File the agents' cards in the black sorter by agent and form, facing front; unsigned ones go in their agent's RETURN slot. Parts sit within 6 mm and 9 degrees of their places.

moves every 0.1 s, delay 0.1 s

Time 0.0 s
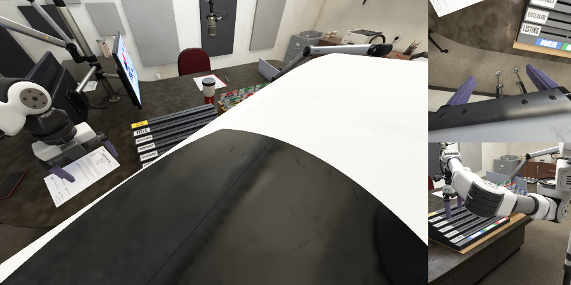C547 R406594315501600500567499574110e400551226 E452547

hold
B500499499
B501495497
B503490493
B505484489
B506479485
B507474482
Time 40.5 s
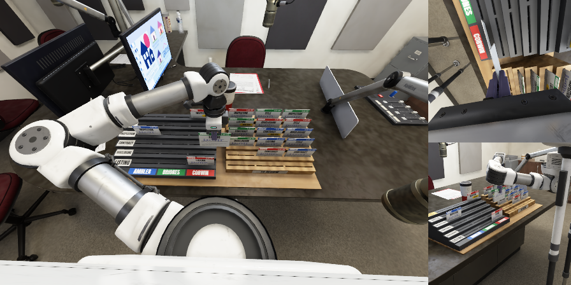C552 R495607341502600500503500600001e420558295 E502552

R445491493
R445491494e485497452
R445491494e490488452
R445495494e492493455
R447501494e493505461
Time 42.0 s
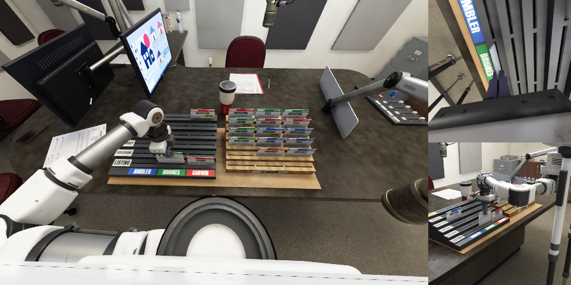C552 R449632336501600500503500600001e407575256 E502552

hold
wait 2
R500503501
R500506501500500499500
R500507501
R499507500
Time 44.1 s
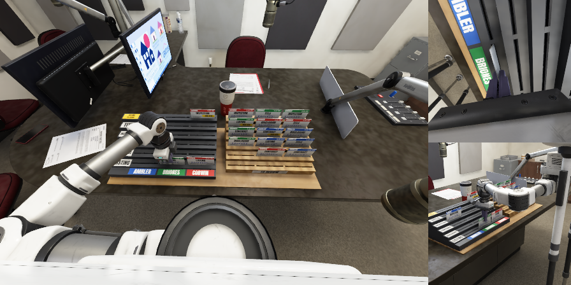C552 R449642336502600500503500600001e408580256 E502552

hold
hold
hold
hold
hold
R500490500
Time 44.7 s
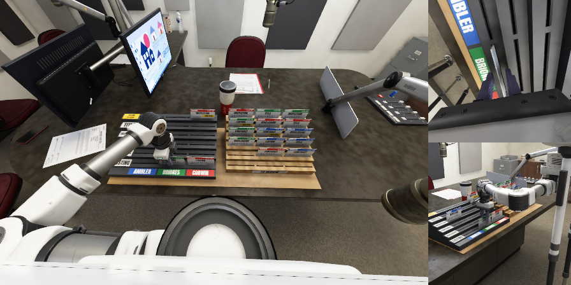C552 R449642336502600500503500600026e408580255 E502552

R500479500
R501466500
R505459500
R517458501e501482511
R530463502
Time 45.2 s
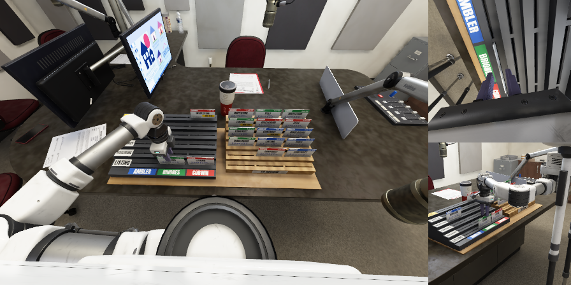C552 R450631336502600500503500600026e408574256 E502552

R543474503
R550484504
R556493504
R557497504500500500500
R557499504
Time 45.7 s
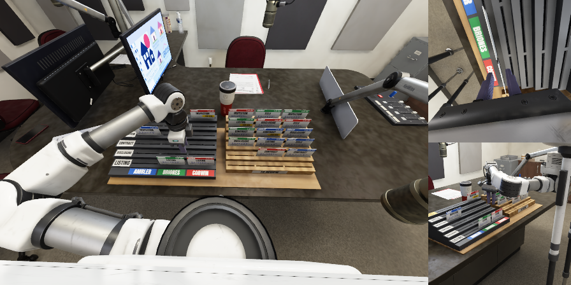C552 R470619338502600500503500600026e410567271 E502552

R556500504
R557500505
R557499505
R557499505
R557499504
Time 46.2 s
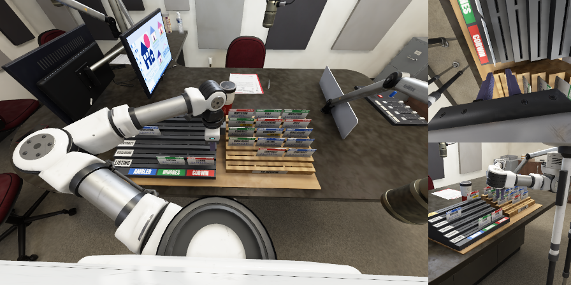C552 R499618340501600500503500600026e420562296 E502552

R557499504
R556499504
R556499504501500500500e545497542
R557499504
R557499504
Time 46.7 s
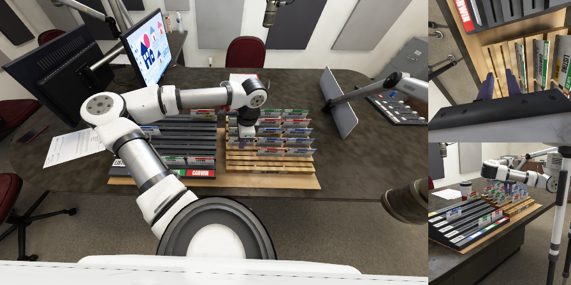C552 R527618342501600500503500600026e440558320 E502552

R557500504
R556504504
R553508504
R539515504
R524519502
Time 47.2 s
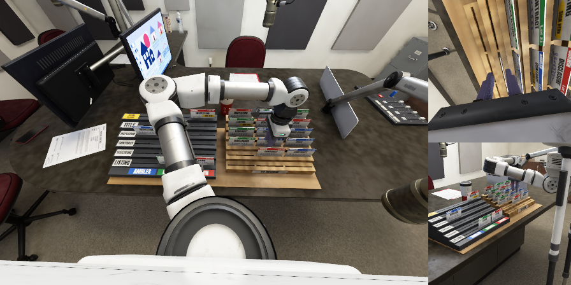C552 R558619344500600500503500600026e469557337 E502552

R510519501
R503515501
R500509500
hold
hold
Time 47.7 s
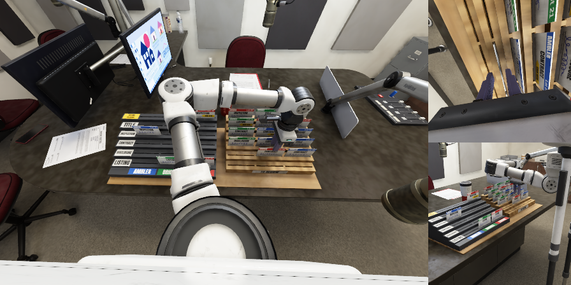C552 R562627345500600500503500600026e472560338 E502552

hold
R500508500
R499517500
R499522500
R500521500
R501516500
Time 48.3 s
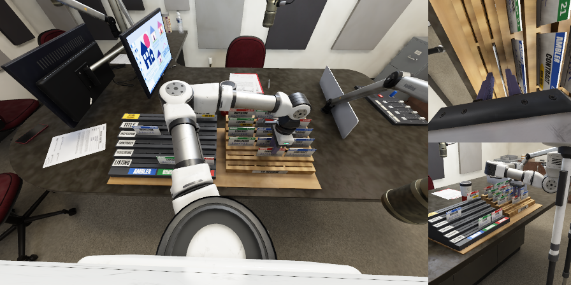C552 R562633345501600500503500600026e472564339 E502552

R500510500500500499474
R500505500
hold
R500501500
hold
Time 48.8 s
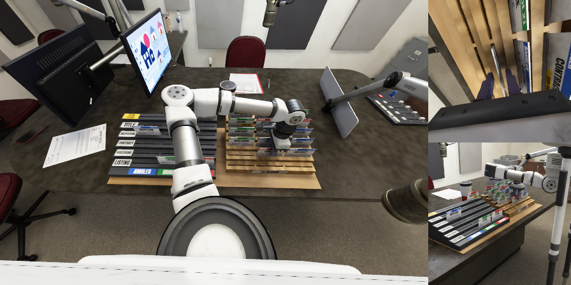C552 R562637344502600500503500600021e471566339 E502552

hold
hold
hold
hold
R500489500
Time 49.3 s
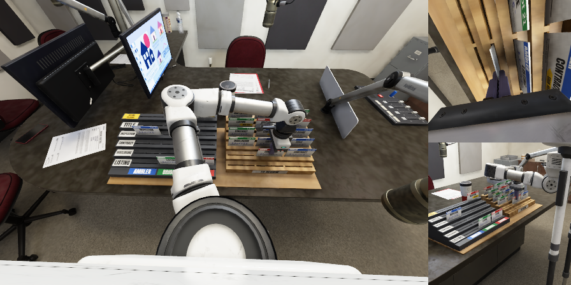C552 R562637344502600500503500600001e471566339 E502552

R500477500
R500463500
R497454500
R486450502
R472453504500500501500e476482487
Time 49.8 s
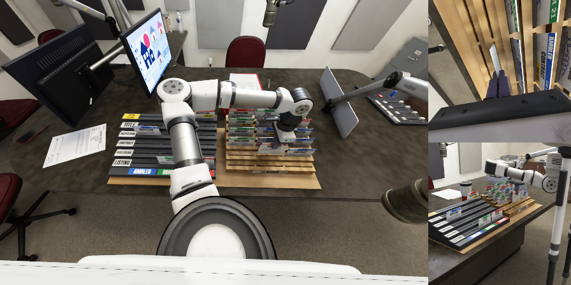C552 R561624345502600500503500600001e470559337 E502552

R458462506e464488482
R449472508
R443482509
R441488510
R440493510
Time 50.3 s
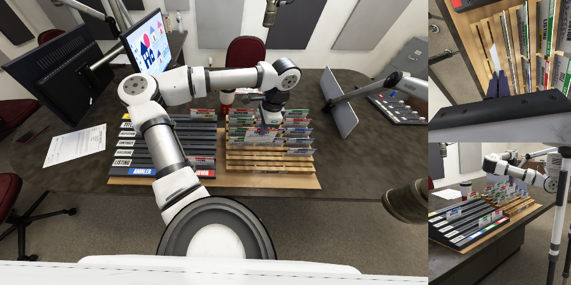C552 R541606348501600500503500600001e452553327 E502552

R440495510
R440498509
R440500510
R440504510
R440508510
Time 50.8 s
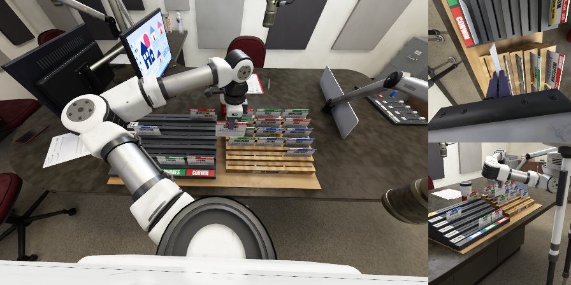C552 R508604353502600500503500600001e428558307 E502552

R443517510
R449525509
R464532506
R479534504
R492529502500500501500
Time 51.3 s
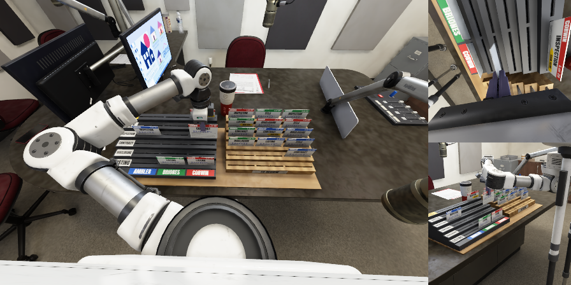C552 R484616357502600500503500600001e418567294 E502552

R498520501
R500510500
hold
hold
hold
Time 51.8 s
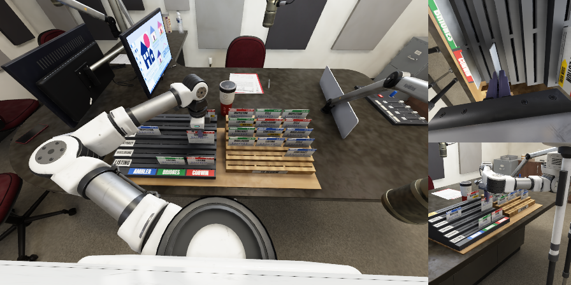C552 R482623357501600500503500600001e418569294 E502552

R501502500
R501505499499500499500
R501507499
R500508500
R500510500
R500512500
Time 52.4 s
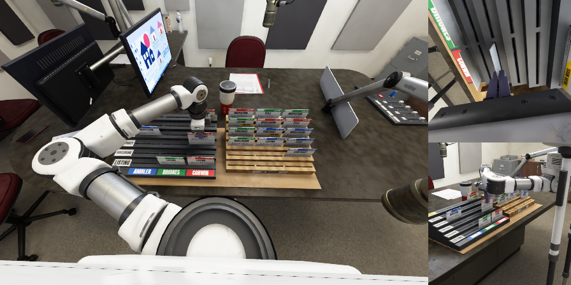C552 R483626357502600499503501600001e418571294 E502552

R500513500
R499514500
R499512500
R500509500
R501505500
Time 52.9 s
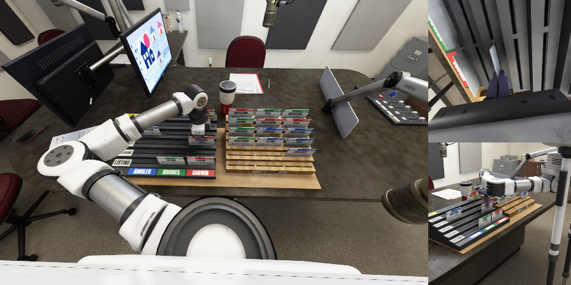C552 R483632357502600499503501600001e417574294 E502552

R500502500
hold
hold
R500501500500500500525
R500502500
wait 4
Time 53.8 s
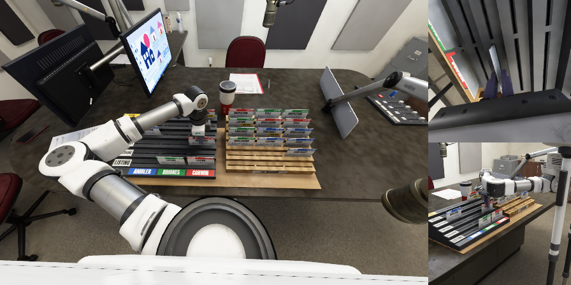C552 R483633357502600499503501600024e417574294 E502552

hold
hold
hold
hold
R500490500
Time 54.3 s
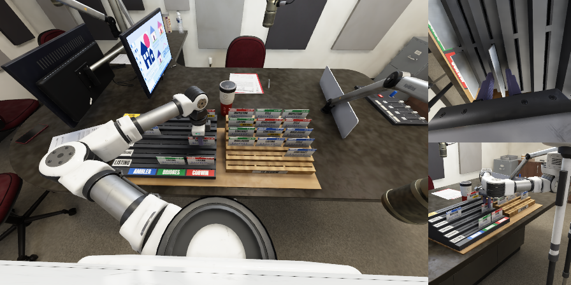C552 R483633357502600499503501600026e417574294 E502552

R500479500
R501465500
R504459499
R516459498
R530466496
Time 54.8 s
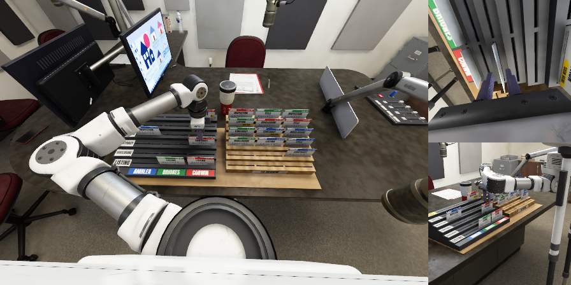C552 R484619357502600500503500600026e419566295 E502552

R544478495500500500500e518488527
R551488494
R555497493
R557501494
R557504493
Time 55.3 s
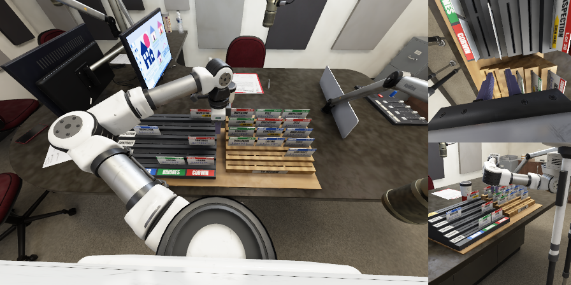C552 R507611354501600499503501600026e430560311 E502552

R557504493
R556504493501500500500
R556504494
R556504494
R556504493
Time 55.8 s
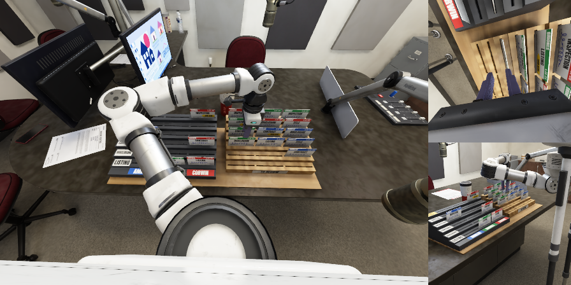C552 R535613351501600500503500600026e450557328 E502552

R557503493e548501526
R557503493
R556503493
R556503494
R556504494
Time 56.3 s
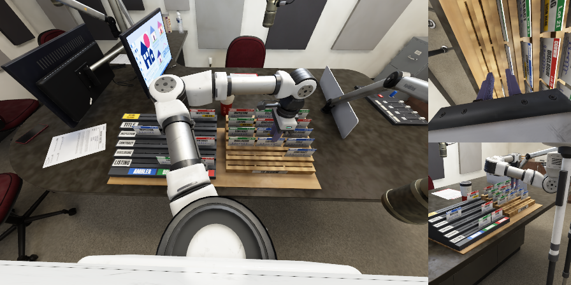C552 R564615348501600500503500600026e476557339 E502552

R556506493
R556508493
R552512494
R539517495
R524521497
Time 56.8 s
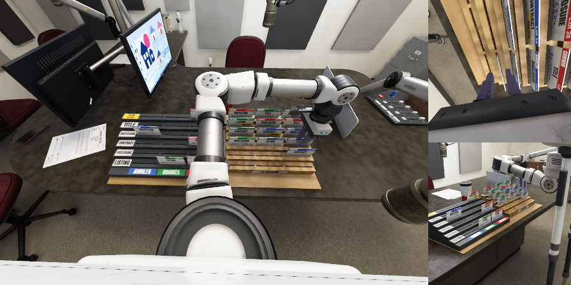C552 R591619344500600500503500600026e502559342 E502552

R510520499
R503516500
R500509501
hold
hold
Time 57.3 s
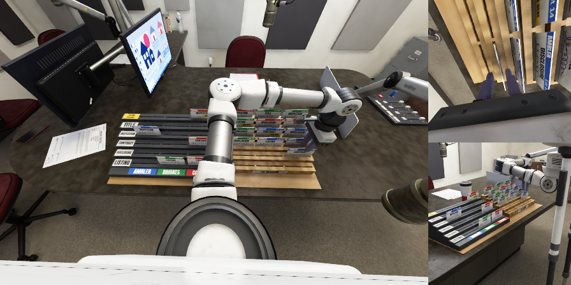C552 R595627344500600500503500600026e504563342 E502552

hold
R499509500
R499517500
R499523500
R500521500
R500516499
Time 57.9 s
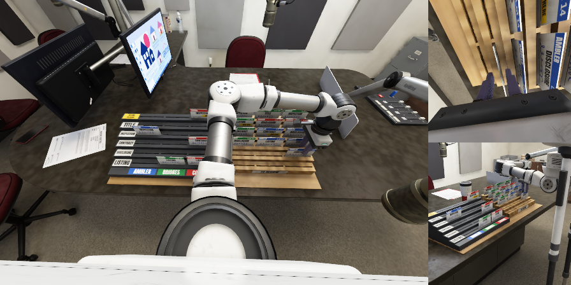C552 R594634344501600500503500600026e504566343 E502552

R500510499500500500474
R500505500
hold
hold
R500500500
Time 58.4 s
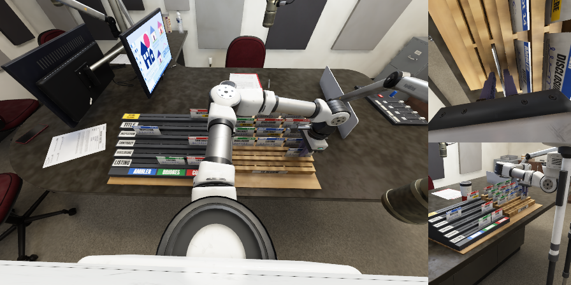C552 R594638344501600500503500600004e504568343 E502552

hold
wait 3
R500490500
R500478500
R500463500
R497454500
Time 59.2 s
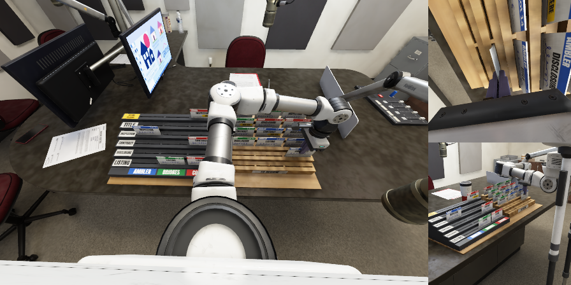C552 R594634344501600500503500600001e504566342 E502552

R486451501
R472454502e473480497
R458464503
R449474504
R443485505500500501500
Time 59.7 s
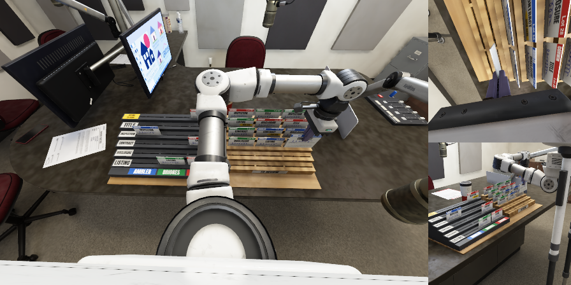C552 R585612345501600500503500600001e494556341 E502552

R440491505
R439496505
R439499505
R440501505
R440501505
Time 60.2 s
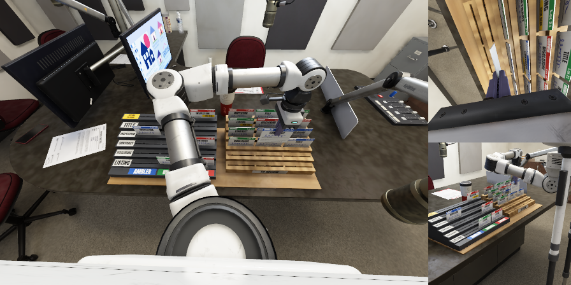C552 R555607347501600501503499600001e466554334 E502552

R440501505
R439501506
R439501506
R440500505
R440500505e462512464
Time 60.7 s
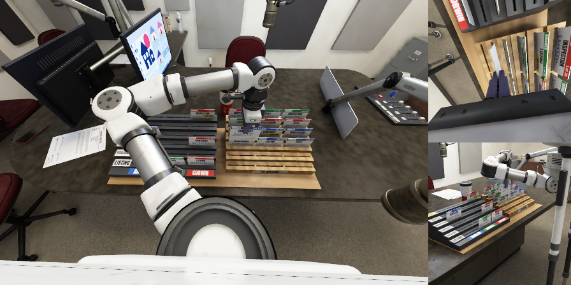C552 R522607350501600501503499600001e435558316 E502552

R440500505
R440501506
R440501505
R440501505e476498459
R440500505e480489458
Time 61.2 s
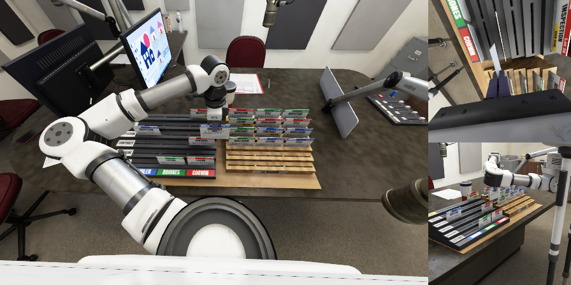C552 R492607352501600501503499600001e419563296 E502552

R440500506e483492461
R440500506
R440501506
R439500505
R439501505
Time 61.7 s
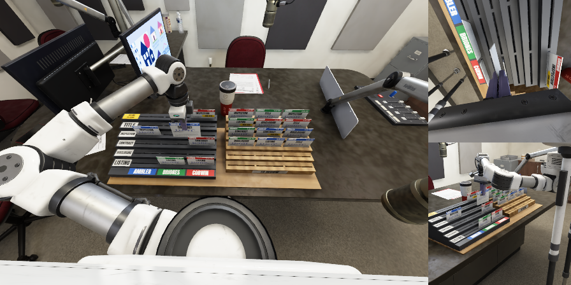C552 R465608355501600501503499600001e413562281 E502552

R440502505
R441504506
R441506506
R442511505
R446517505
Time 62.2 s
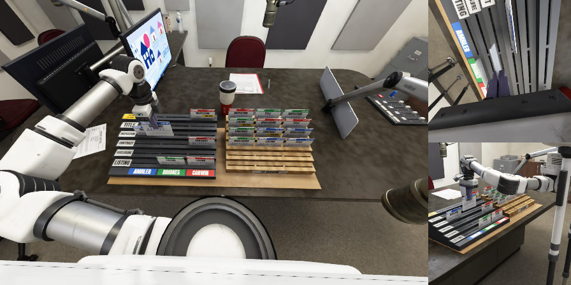C552 R434609357501600500503500600001e410565271 E502552

R459524504
R475528503
R489525501
R497518500500500500500
R500509500
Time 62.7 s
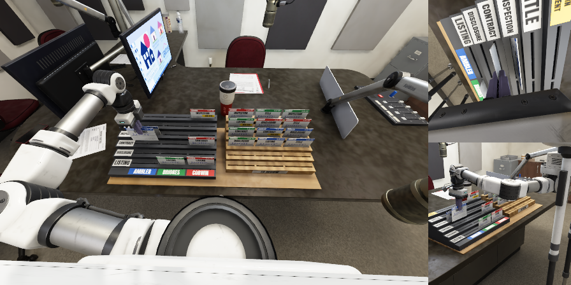C552 R416622359501600500503500600001e409572269 E502552

R501503501
hold
hold
R500500500
R500502500
R500505500499500500500
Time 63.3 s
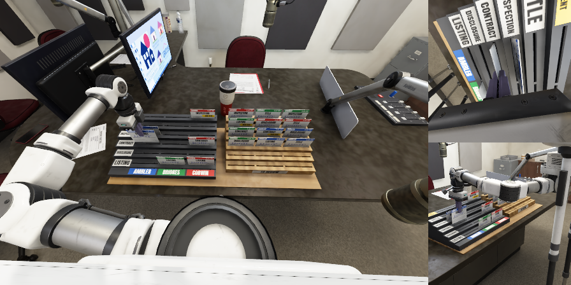C552 R416623359501600500503500600001e409572269 E502552

R500507500
R500507500
R499508499
R499511499
R500513500
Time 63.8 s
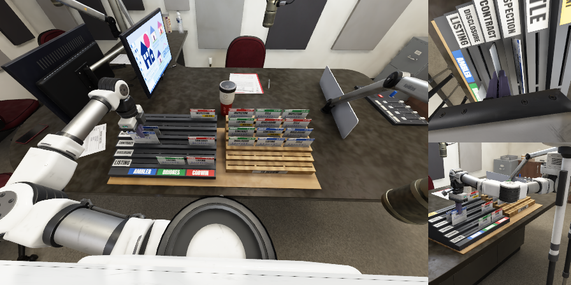C552 R416627359501600499503501600001e409574269 E502552

R500514501
R500513500
R500511500
R500507500
R500503500
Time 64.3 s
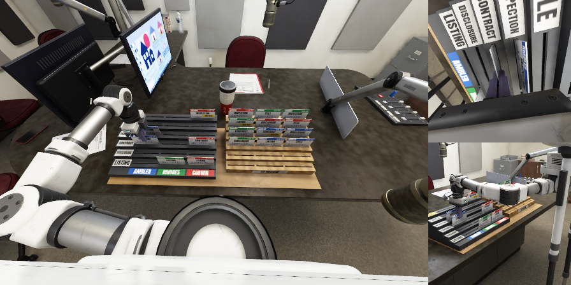C552 R416633359501600499503501600001e409576269 E502552

hold
hold
R500502500500500500525
hold
hold
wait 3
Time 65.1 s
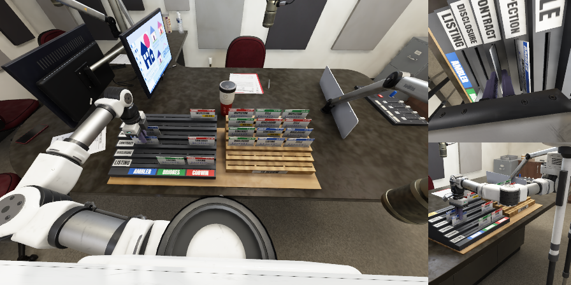C552 R416634359501600499503501600018e409577269 E502552

hold
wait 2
R500490500
R500479500
R501466500
R505459499
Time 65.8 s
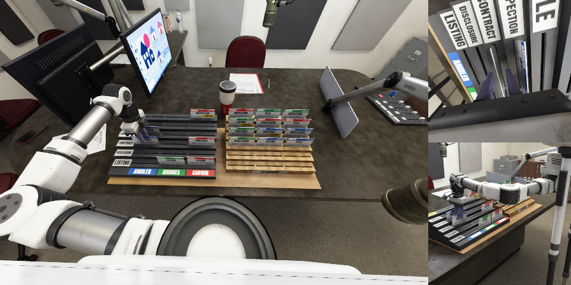C552 R416628359501600500503500600026e409573269 E502552

R516458500
R530464499e502486505
R544476499
R551487499
R555495498
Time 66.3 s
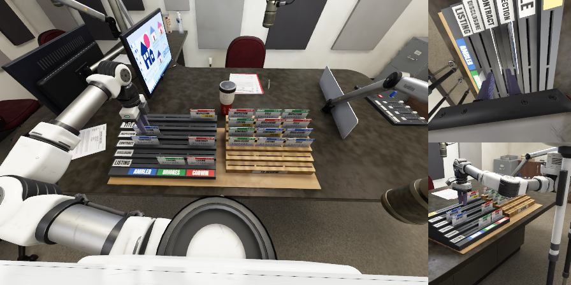C552 R427612359501600500503500600026e410567271 E502552

R557500498
R557501498
R557502499
R557501499
R557502499
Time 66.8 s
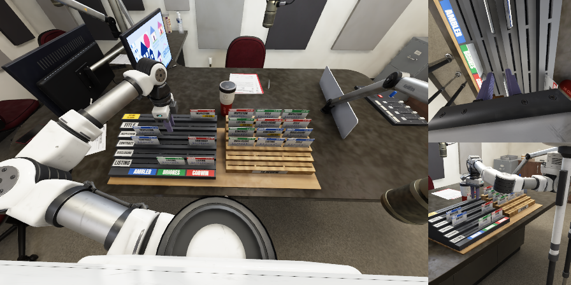C552 R455611358501600500503500600026e412565279 E502552

R556502499
R556502498
R557501498
R557501499
R557501499501501500500
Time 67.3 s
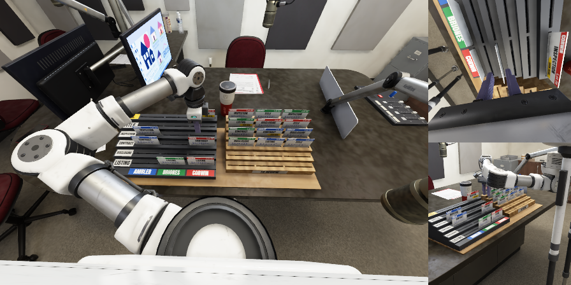C552 R487612357501600500503500600026e421561298 E502552

R557502499
R557502499
R556503499
R555506499e535501536
R552510498
